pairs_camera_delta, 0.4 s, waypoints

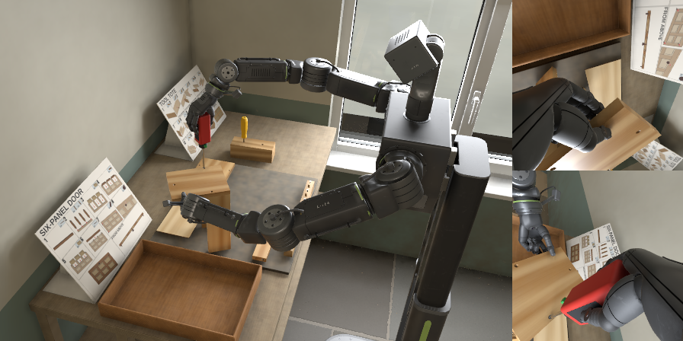R -173 -138 1676, -3 80 60, -83 32 -46, 35, tips 11 16 104, 18 64 105, 4 64 105, -11 64 102, -23 61 92. L -232 86 1658, -26 -57 78, 2 -81 -58, 9, tips 13 -30 104, 20 -51 106, 5 -51 105, -8 -35 47, -18 -35 43. Base. Camera 2134, 2 -81 -58

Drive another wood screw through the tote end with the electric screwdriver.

R: position x=+0 y=+12 z=+10 rotation rx=+0.2 ry=+0.6 rz=-0.2 grip=-14 thumb thumb_x=+8 thumb_y=+50 thumb_z=-30 index index_x=-1 index_y=-28 index_z=-10 middle middle_x=+1 middle_y=-18 middle_z=-6 ring ring_x=+1 ring_y=-7 ring_z=-1 little little_x=+0 little_y=+0 little_z=+0 | L: position x=-2 y=+0 z=+0 rotation rx=-0.2 ry=+0.0 rz=-0.1 grip=-9 thumb thumb_x=+8 thumb_y=-44 thumb_z=-35 index index_x=-6 index_y=+29 index_z=-16 middle middle_x=-1 middle_y=+24 middle_z=-15 ring ring_x=+0 ring_y=+0 ring_z=+0 little little_x=+0 little_y=+1 little_z=+1 | base forward=+0 left=-1 turn_left=+0.0
